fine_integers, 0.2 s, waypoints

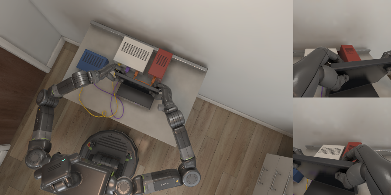R 555 -218 224, 10 76 -65, 99 -11 3, 11, tips 16 32 124, 22 58 126, 6 58 125, -12 57 121, -27 56 109. L 573 -48 224, -6 -77 -64, -99 10 -3, 11, tips 15 -33 124, 21 -59 125, 5 -59 125, -12 -59 120, -28 -58 109. Base. Camera 343 -252 1363, 14 4 -99, 29 -96 0
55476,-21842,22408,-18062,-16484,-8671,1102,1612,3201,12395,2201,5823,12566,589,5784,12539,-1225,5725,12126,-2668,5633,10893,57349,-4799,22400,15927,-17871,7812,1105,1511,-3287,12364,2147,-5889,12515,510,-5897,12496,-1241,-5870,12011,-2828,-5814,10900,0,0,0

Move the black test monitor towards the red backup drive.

55082,-21783,22243,-18140,-16386,-8661,3,2518,8421,8886,1839,2780,10865,503,4075,11625,-1158,5061,11853,-2532,5156,10733,56965,-4734,22193,16026,-17804,7691,0,2177,-8297,9160,1939,-2804,10719,508,-4407,11704,-1167,-5079,11653,-2719,-5404,10781,35,66,6
